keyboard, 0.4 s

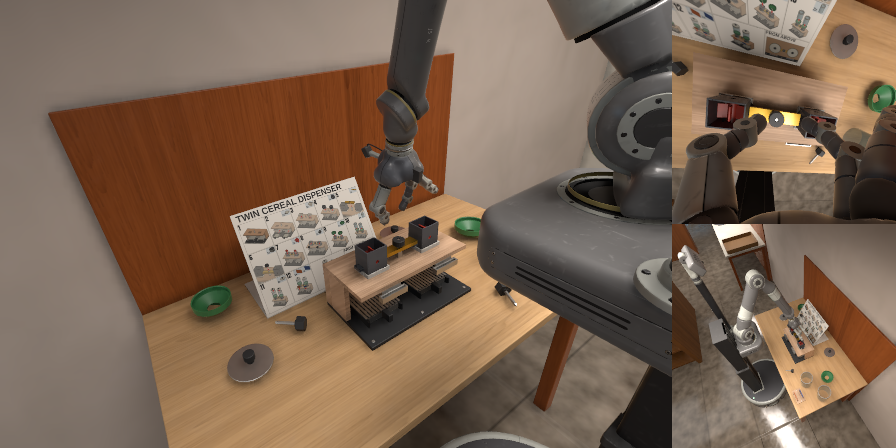R 116 401 785, -2 97 26, 75 -16 65, 47, tips 0 -36 176, 30 123 158, 0 34 178, -30 124 158. Base. Camera 678, -4 48 88, 100 8 0

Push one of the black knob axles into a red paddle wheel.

> a96 f14 s42 i2 q11 l4 ring 0 -1 0
